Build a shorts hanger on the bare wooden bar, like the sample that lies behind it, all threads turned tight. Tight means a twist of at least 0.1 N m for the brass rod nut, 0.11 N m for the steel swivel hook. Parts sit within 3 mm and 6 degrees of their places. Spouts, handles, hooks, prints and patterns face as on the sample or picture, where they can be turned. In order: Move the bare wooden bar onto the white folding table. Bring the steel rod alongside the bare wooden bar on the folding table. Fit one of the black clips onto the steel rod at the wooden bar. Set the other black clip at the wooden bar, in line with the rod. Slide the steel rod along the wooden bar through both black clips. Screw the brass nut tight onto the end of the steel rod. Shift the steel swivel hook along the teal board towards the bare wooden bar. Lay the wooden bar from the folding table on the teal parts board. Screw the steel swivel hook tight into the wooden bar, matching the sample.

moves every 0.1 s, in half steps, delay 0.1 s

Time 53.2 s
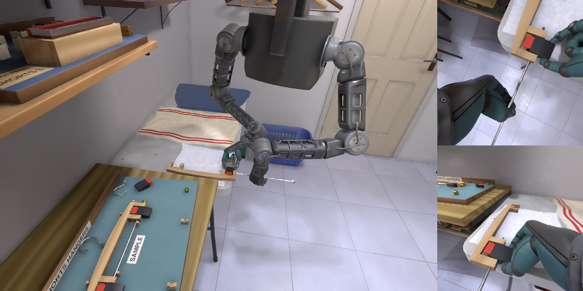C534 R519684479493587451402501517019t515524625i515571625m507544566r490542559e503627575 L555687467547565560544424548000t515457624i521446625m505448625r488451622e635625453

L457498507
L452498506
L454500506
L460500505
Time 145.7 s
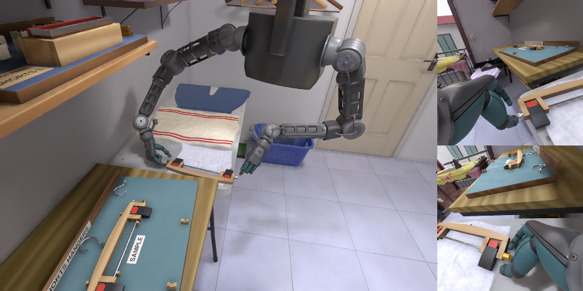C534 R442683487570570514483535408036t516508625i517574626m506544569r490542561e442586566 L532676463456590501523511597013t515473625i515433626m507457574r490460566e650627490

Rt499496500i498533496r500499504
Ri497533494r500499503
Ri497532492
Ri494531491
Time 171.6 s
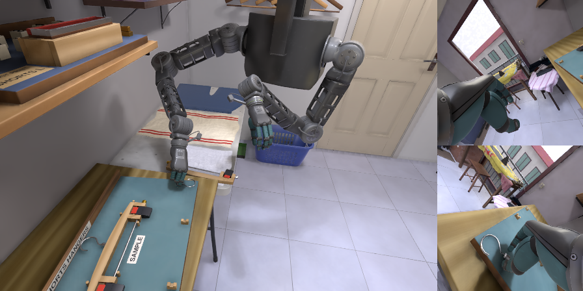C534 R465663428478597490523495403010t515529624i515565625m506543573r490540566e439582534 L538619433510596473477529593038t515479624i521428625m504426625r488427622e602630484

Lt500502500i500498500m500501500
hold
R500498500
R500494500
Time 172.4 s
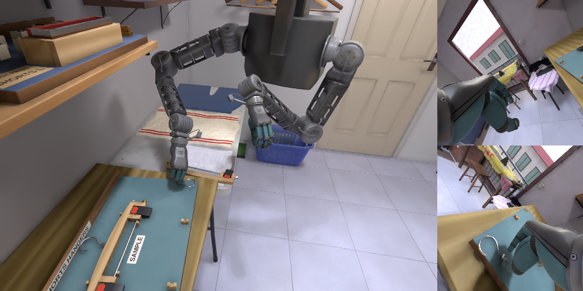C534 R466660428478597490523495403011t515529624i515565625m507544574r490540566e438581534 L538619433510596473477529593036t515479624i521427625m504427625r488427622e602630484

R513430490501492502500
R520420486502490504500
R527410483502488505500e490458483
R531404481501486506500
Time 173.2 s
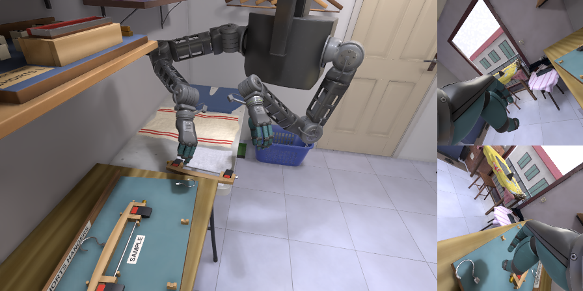C534 R475627422474596487538498408011t515529624i515565625m507544574r490540566e435567529 L538619433510596473477529593036t515479624i521427625m504427625r488427622e602631484

R547420472500478509500e508464455
R552434470500474509500
R554456469501474511500
R549472469498476510500
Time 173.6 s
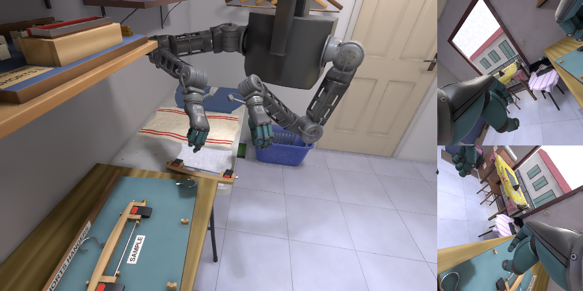C534 R485610415470594482554501416011t515529624i515565625m507544574r490540566e437560518 L538619433510596473477529593036t515479624i521427625m504427625r488427622e603630484

R539486475497480508500 L500500500
R526496484500486504500
R514500492501492502500
hold
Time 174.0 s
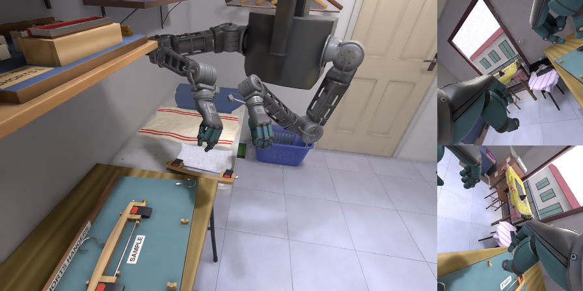C534 R492607411468592478564504424011t515529624i515565625m507544574r490540566e439559512 L538619433510596473477529593036t515479624i521427625m504427625r488427622e603630484

R502500499
hold
hold
R500504500 L500504500
R500516500e500510500 L500514500e498516501
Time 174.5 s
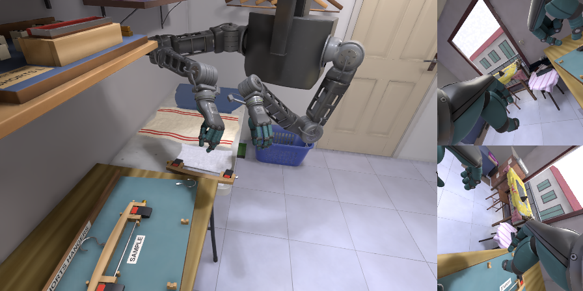C534 R493607411468592477565504424011t515529624i515565625m507544574r490540566e439559512 L538619433509596473477529593036t515479624i521427625m504427625r488427622e603630484

R500530500e500526500 L500530500e498532501
R500544500e500542500 L500544500e500544500
R500552500e501548502 L500552500e505546502
R500554500e500550500 L500554500e506546504
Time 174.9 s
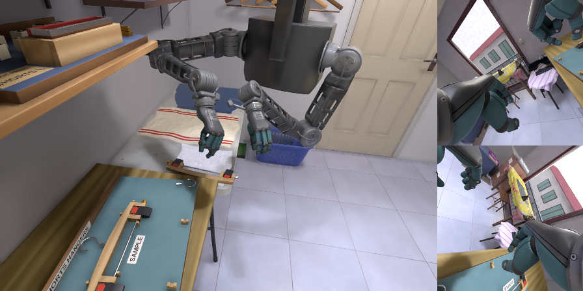C534 R493616410468592477565504424011t515529624i515565625m507544574r490540566e439566512 L538628433510596473477529593036t515479624i521427625m504427625r488427622e603638484

R500548500e500546500 L500548500e503544501
R498542501e500542500 L500542500e500544500
R498540501e500542500 L500542500e500544500
R500540500e500542500 L500542500e500544500
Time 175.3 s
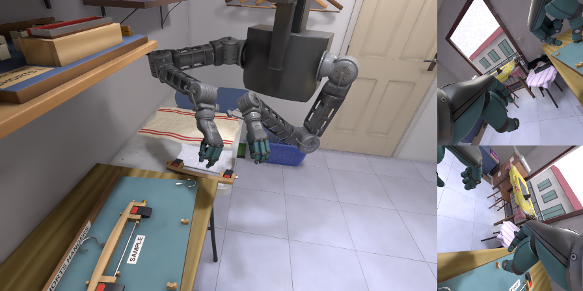C534 R493625411468592478565504424011t515529624i515565625m507544574r490540566e439576512 L538637433510596473477529593036t515479624i521427625m504427625r488427622e603647485

R500544500e500544500 L500542500e500544500
R500544500e500544500 L500542500e500544500
R500544500e500544500 L500542500e500544500
R500540500e500542500 L500542500e500544500
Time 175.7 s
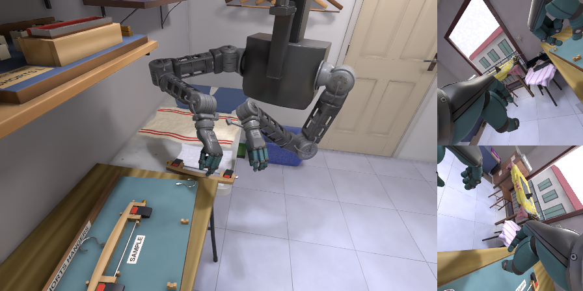C534 R493633411468592478565504424011t515529624i515565625m507544574r490540566e439582512 L538645433510596473477529593036t515479624i521427625m504427625r488427622e603654485

R500534500e500540500 L500536500e497544497
R500522500e500530500 L500522500e494534496
hold
hold
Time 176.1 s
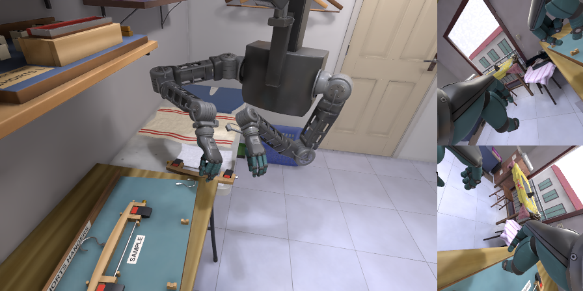C534 R493639411468592478565504424011t515529624i515565625m507544574r490540566e439591512 L538651433510596473477529593036t515479624i521427625m504427625r488427622e602662484

hold
hold
hold
B500500498
B500498489
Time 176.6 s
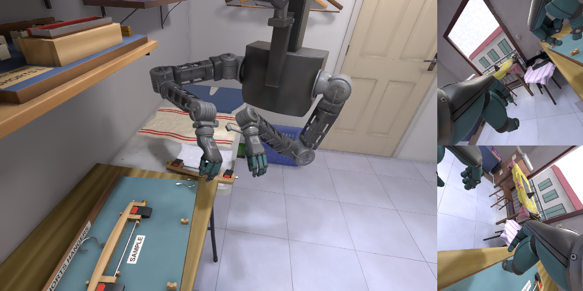C534 R493639411468592478565504424011t515529624i515565625m507544574r490540566e439591512 L538651433510596473477529593036t515479624i521427625m504427625r488427622e602662484

B501496474
B502494458
B503493444
B504492434
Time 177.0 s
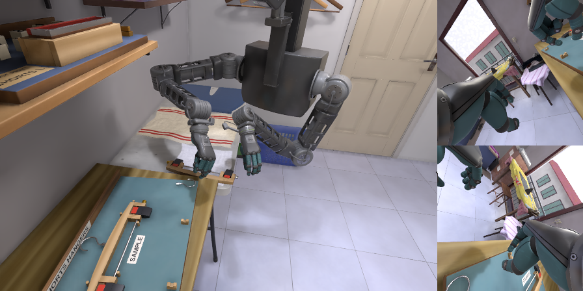C534 R482639418466592480558504419011t515529624i515565625m507544574r490540566e437591527 L529651436507596472485529595036t515479624i521427625m504427625r488427622e596662482

B505491426
B506490423
B506490424
B506491428
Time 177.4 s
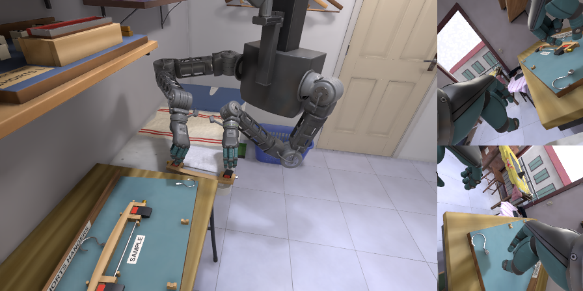C534 R460639436463592487543504410011t515529624i515565625m507544574r490540566e435591548 L510651446502596471502529596036t515479624i521427625m504427625r488427622e585662478

B506493435
B505495446
B504496460
B502498476
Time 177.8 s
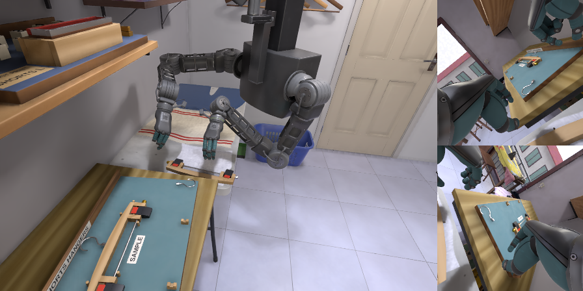C534 R441639458462592494525504403011t515529624i515565625m507544574r490540566e438591573 L492651458497596471520529594036t515479624i521427625m504427625r488427622e572662476

hold
hold
hold
hold
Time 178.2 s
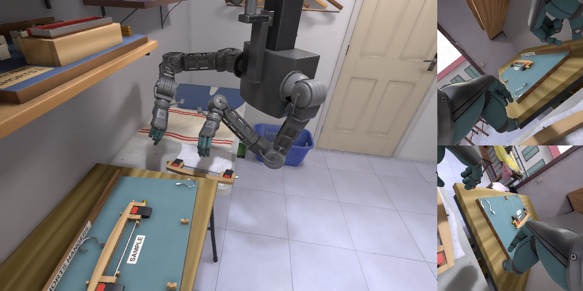C534 R438639463461592495521504402011t515529624i515565625m507544574r490540566e440591578 L489651461495596471524529593036t515479624i521427625m504427625r488427622e570662476

hold
L498504501504500500500
L497510499510500498500
L496522500514502496500e502500504
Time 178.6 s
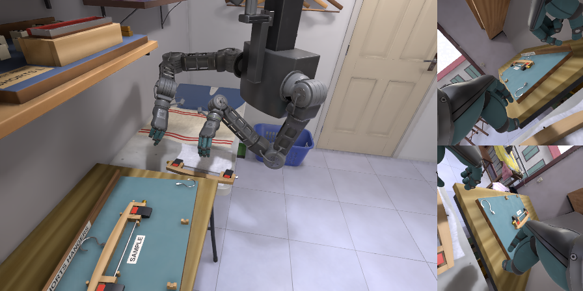C534 R438639464461592495521504402011t515529624i515565625m507544574r490540566e440591578 L489652461495596473524527593036t515479624i521427625m504427625r488427622e570662477

L496536502518502496500e506502495
L496554500520502495500e511504482
L496566500520500495500e515506469
L496574500516500497500e517506459
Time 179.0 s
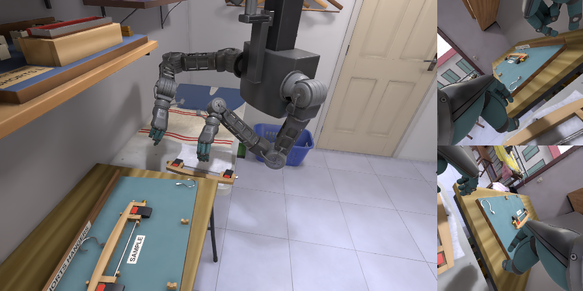C534 R438639464461592495521504402011t515529624i515565625m507544574r490540566e440591578 L488658462498599484526516595036t515479624i521427625m504427625r488427622e571662475

L496574500513500499500e523506468
L497566499510502498500e525504487
L500554500508502498500e522502499
L499538503506500499500
